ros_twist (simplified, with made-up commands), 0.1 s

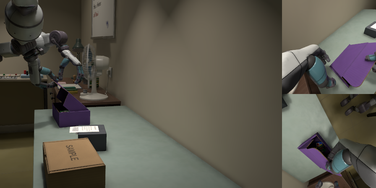R 686 78 215, 84 38 -39, -43 3 -90, 0, tips 21 47 152, 29 67 155, 6 66 153. L 791 205 211, -25 -5 -97, -89 41 21, 70, tips 21 -13 153, 30 -103 154, 6 -103 154. Base. Camera 434 -1321 416, 47 86 -18, 88 -47 4

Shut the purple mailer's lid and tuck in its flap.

right_twist: {linear: {x: 0.000, y: 0.000, z: 0.000}, angular: {x: 0.00, y: 0.00, z: 0.00}}
right_gripper: {position: 0.000}
right_thumb: {thumb_x: 0.000, thumb_y: 0.000, thumb_z: 0.000}
right_index: {index_x: 0.000, index_y: 0.000, index_z: 0.000}
right_middle: {middle_x: 0.000, middle_y: 0.000, middle_z: 0.000}
left_twist: {linear: {x: 0.066, y: -0.076, z: -0.041}, angular: {x: -0.21, y: 0.56, z: 0.41}}
left_gripper: {position: 0.070}
left_thumb: {thumb_x: 0.000, thumb_y: 0.000, thumb_z: 0.000}
left_index: {index_x: 0.000, index_y: 0.000, index_z: 0.000}
left_middle: {middle_x: 0.000, middle_y: 0.000, middle_z: 0.000}
cmd_vel: {linear: {x: 0.000, y: 0.000}, angular: {z: 0.00}}
